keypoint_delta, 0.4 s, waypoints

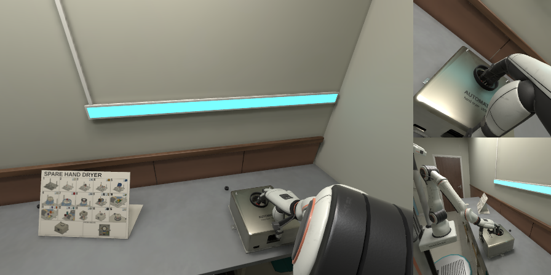R 271 648 499, -1 98 18, -19 -18 96, 132, tips 21 -10 177, 34 143 178, 9 143 178, -14 57 94, -30 56 85. Base. Camera 776, 0 47 88, 100 0 0

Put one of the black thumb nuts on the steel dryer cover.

R500454500501500497500498505t500499500i500500500m500500500r500501500l500500500 B500500500
